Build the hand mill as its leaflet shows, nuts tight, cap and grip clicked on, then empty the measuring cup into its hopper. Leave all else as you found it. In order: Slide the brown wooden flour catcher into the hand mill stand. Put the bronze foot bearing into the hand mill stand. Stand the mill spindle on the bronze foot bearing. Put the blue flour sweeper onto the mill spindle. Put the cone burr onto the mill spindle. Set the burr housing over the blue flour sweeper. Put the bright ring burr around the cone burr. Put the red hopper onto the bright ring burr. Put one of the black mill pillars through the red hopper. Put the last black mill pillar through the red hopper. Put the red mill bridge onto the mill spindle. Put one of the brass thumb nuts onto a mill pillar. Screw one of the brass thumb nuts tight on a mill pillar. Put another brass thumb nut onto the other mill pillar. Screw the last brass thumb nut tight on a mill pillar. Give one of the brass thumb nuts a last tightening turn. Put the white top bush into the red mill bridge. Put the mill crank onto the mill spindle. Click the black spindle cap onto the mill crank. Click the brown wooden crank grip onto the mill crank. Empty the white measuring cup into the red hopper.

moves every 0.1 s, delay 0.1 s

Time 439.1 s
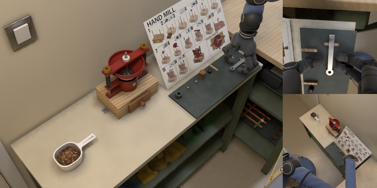C551 R604770510500600500567500426032t500472659i515526660m485526660e701637511

Re502504498
R501500499
R500500499
R500500499
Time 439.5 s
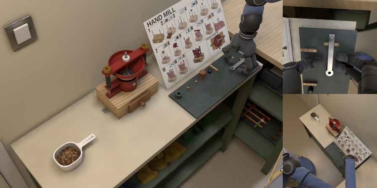C551 R604771510500600500567500426032t500472659i515526660m485526660e701638511

R500498499
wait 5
Rt500503500i500497500m500497500
Rt500505500i500495500m500495500
Ri500495500
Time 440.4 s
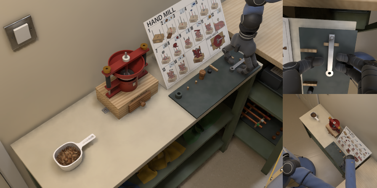C551 R604771510500600500567500426030t500473659i515526660m485525660e701638511

Rt500504500i500495500m500495500
Ri500495500m500495500
Rt500503500i500495500m500495500
Rt500503499i500495500m500495500
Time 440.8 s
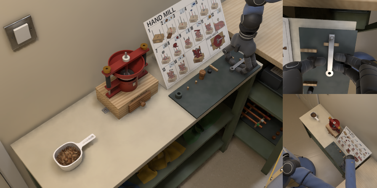C551 R604771510500600500567500426019t500478659i515520660m485519660e701638511

Rt500504499i500495500m500499500
Rt500504500i500495500m500501500
Rt500499500i500499500m500499500
Rt500504497i500496497m500495498
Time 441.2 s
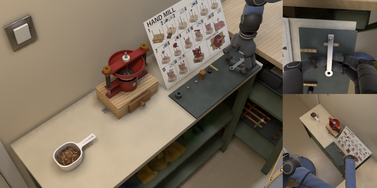C551 R604771510500600500567500426012t500481659i515515661m485517660e701638511

Rt500510493i500491494m500490495
Rt500515490i500487492m500487493
Rt500514492i500488494
Rt500514493i500487494m500488494
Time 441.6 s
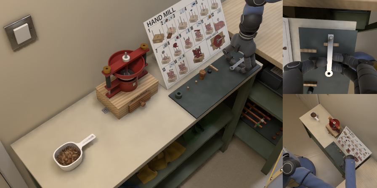C551 R604771510500600500567500426008t500483657i515514659m485514659e701638511

hold
hold
R498487498500499500500
R492476496500498500500
